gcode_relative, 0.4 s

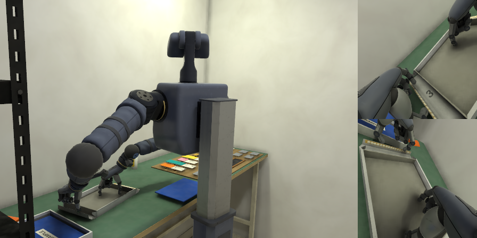R 392 162 18, 0 0 -100, 50 87 0, 51, tips 15 2 125, 15 92 125, 6 44 74, -10 41 66, -21 40 60. L 317 376 37, 12 0 -99, -99 1 -12, 40, tips 17 -9 116, 15 -84 116, 6 -44 74, -10 -40 66, -22 -39 59. Base. Camera -766 835 583, 71 -69 -15, -69 -72 3

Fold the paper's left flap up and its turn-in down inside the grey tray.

T1 G91 G1 X0.0 Y0.0 Z0.0 A0.0 B0.0 C0.0 S34.0
T2 G91 G1 X0.3 Y-2.4 Z12.4 A0.1 B0.8 C4.2 S43.2
T2 M100 (thumb) -1.8 2.0 4.4
T2 M100 (index) 0.0 -2.8 3.6
